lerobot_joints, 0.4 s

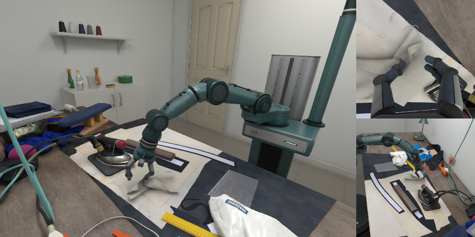R joints 20 4 66 55 0 39 22, 666 -258 49, 31 -14 -94, 64 -70 31, 35, tips 0 -26 123, 10 24 123, -10 24 123. Torso joints 633. Camera 967 199 485, -70 -62 -36, -67 74 3
{"j1.pos": 19.9, "j2.pos": 4.0, "j3.pos": 65.6, "j4.pos": 55.4, "j5.pos": 0.0, "j6.pos": 39.2, "j7.pos": 22.3, "grip.pos": 33, "thumb_x.pos": 0.0, "thumb_y.pos": -26.0, "thumb_z.pos": 122.5, "index_x.pos": 9.7, "index_y.pos": 23.9, "index_z.pos": 123.1, "middle_x.pos": -9.7, "middle_y.pos": 23.5, "middle_z.pos": 122.9, "t1.pos": 632.6}

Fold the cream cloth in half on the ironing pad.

{"j1.pos": 13.4, "j2.pos": 9.8, "j3.pos": 57.3, "j4.pos": 64.2, "j5.pos": -4.7, "j6.pos": 42.3, "j7.pos": 47.8, "grip.pos": 32, "thumb_x.pos": 0.0, "thumb_y.pos": -24.7, "thumb_z.pos": 122.4, "index_x.pos": 9.7, "index_y.pos": 24.6, "index_z.pos": 123.0, "middle_x.pos": -9.7, "middle_y.pos": 23.6, "middle_z.pos": 122.9, "t1.pos": 632.6}
